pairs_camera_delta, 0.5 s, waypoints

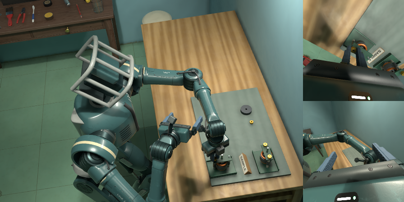R 129 64 1536, 45 -51 73, 87 9 -48, 110. L 278 247 1779, 9 65 75, 86 -43 27, 17. Base. Camera 1635, -10 -66 -75

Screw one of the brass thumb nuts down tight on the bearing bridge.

R: position x=+0 y=+0 z=+0 | L: position x=+2 y=+0 z=-1 rotation rx=-2.3 ry=-15.2 rz=-18.1 grip=+15 | base forward=+0 left=+0 turn_left=+0.0
